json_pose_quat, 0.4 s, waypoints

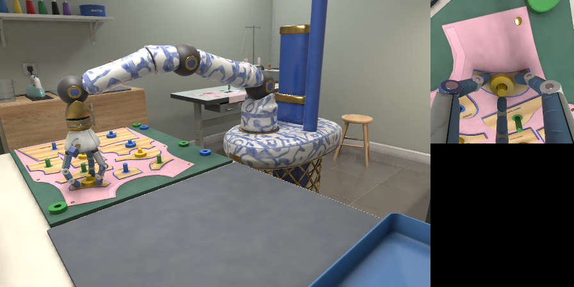R 695 -77 34, 0 -1 -100, 50 -87 1, 49, tips 0 -33 147, 28 16 147, -28 16 147. Base. Camera 910 747 386, -61 -73 -32, -76 65 -3
{"arm": {"position": [0.695, -0.077, 0.034], "rotation": [0.007, 0.966, 0.259, -0.003], "gripper": 0.049, "thumb": [0.000, -0.033, 0.147], "index": [0.028, 0.016, 0.147], "middle": [-0.028, 0.016, 0.147]}, "base": [0.000, 0.000, 0.000]}

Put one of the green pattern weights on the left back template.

{"arm": {"position": [0.701, -0.071, 0.068], "rotation": [0.011, 0.966, 0.259, 0.008], "gripper": 0.052, "thumb": [0.000, -0.034, 0.147], "index": [0.030, 0.017, 0.147], "middle": [-0.030, 0.017, 0.147]}}
